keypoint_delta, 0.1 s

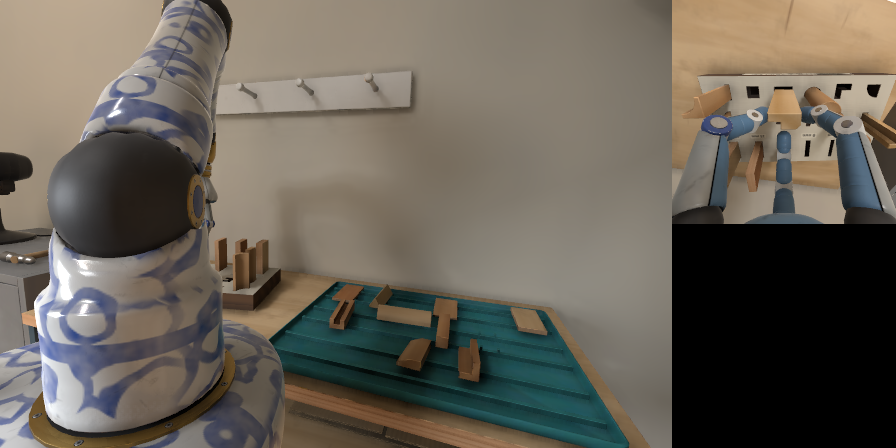R -330 164 780, -4 99 -10, -80 3 60, 30, tips 0 -25 147, 22 14 147, -15 9 143. Base. Camera 314, 0 15 99, 100 -3 0

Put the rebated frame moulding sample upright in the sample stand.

R499501501490501507514500489t500508497i493490496m500500500 B500500500
